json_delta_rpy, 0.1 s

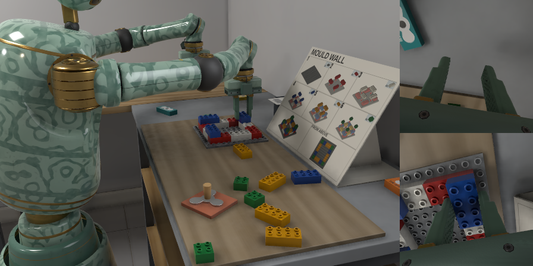R 635 1 55, 0 -1 -100, 99 -13 0, 30. L 575 284 112, 0 -1 -100, 99 -14 1, 41. Base. Camera 63 -1149 459, 32 88 -34, 93 -35 -3

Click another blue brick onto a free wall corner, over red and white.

{"right": {"rotation": {"roll": -0.1, "pitch": -0.1, "yaw": 0.0}, "grip": 0.38}}
